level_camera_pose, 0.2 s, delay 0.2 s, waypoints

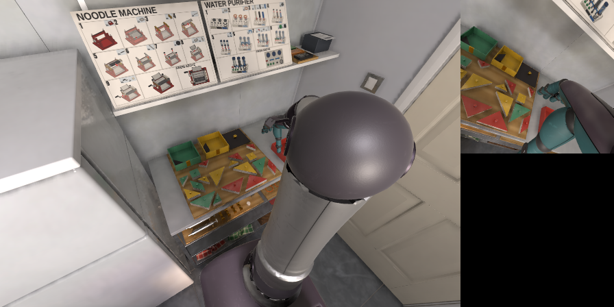R 163 484 516, 0 100 0, -34 0 94, 96, tips 15 -12 123, 21 106 124, 4 106 125, -13 107 122, -28 104 102. Base. Camera 1697, 0 74 68, 100 0 0
R541621379500600500466500594096t500500500i500500500m500500500r500500500l500500500 B500500500

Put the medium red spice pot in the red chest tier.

R541621380500600500466500594096 B564414558
